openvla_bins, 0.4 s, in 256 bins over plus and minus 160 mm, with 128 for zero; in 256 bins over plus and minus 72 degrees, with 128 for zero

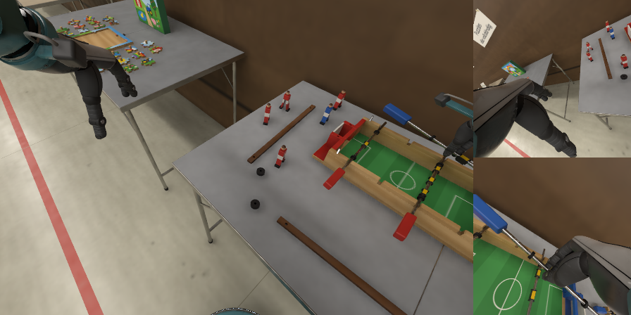R 542 -18 536, 0 63 78, 88 -36 30, 1, tips 16 39 125, 21 55 126, 4 55 125. L -214 -86 378, 0 65 76, -8 76 -65, 96, tips 15 12 123, 21 -106 124, 4 -106 125. Base. Camera 557, 0 -63 -77

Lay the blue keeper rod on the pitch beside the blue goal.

149 147 118 128 156 162 0 128 128 128 128 128 128 128 128 128 128 128 128 128 128 128 255 128 128 128 128 128 128 128 128 128 128 128 128
